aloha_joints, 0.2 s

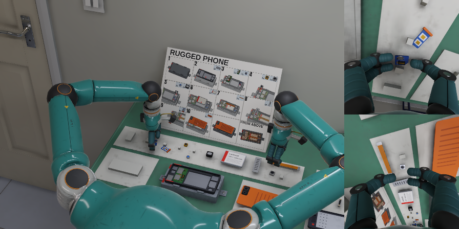R joints 118 75 -77 96 102 -92 -121, 544 -248 76, -1 0 -100, -98 18 1, 21, tips 0 -20 130, 12 18 131, -12 18 131. L joints 126 66 -98 95 -77 75 -113, 560 198 3, 2 0 -100, -97 -25 -1, 32, tips 0 25 130, 12 -24 131, -12 -24 131. Torso joints 350. Base. Camera -754 -376 1331, 72 27 -64, 34 -94 -2
[2.202, 1.157, -1.717, 1.655, -1.338, 1.303, -1.978, 0.26, 0.000, 0.025, 0.130, 0.012, -0.024, 0.131, -0.012, -0.024, 0.131, 2.065, 1.310, -1.337, 1.679, 1.781, -1.611, -2.118, 0.17, 0.000, -0.020, 0.130, 0.012, 0.018, 0.131, -0.012, 0.018, 0.131, 0.350, 0.000, 0.000, 0.000]

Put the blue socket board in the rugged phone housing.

[2.197, 1.159, -1.717, 1.659, -1.343, 1.295, -1.975, 0.26, 0.000, 0.025, 0.130, 0.012, -0.025, 0.131, -0.012, -0.025, 0.131, 2.065, 1.310, -1.337, 1.679, 1.781, -1.611, -2.118, 0.17, 0.000, -0.019, 0.130, 0.012, 0.019, 0.131, -0.012, 0.019, 0.131, 0.351, 0.000, 0.000, 0.000]
